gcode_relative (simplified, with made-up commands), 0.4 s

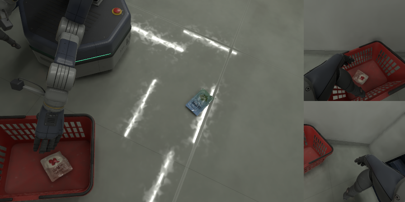R 422 3 405, 4 4 -100, 72 -70 0, 96, tips 15 -12 123, 21 106 124, 4 106 125, -13 107 122, -28 104 102. L 590 257 330, 11 -41 -90, -89 -45 9, 96, tips 15 10 123, 21 -104 125, 4 -104 125, -12 -105 122, -27 -100 105. Camera 683 608 1097, -43 -8 -90, -41 90 11

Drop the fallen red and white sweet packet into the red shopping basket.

T2 G91 G1 X-7.6 Y-0.9 Z10.0
